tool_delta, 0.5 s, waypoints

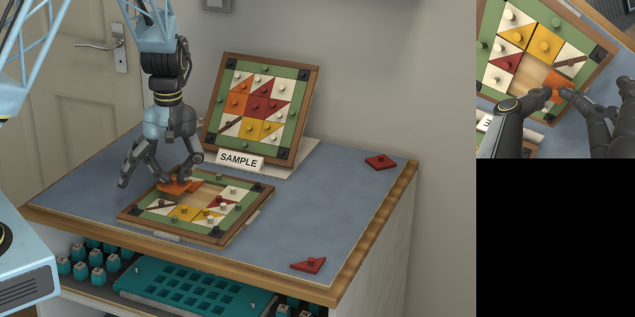R -157 783 1415, 0 100 1, -100 0 -3, 10, tips 0 -18 176, 30 108 169, 0 15 178, -30 109 169. Base. Camera 864, -1 47 88, 100 2 0

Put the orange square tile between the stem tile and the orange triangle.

R500498511501501499490t500502499i500500500m500495498r500500500 B500500500
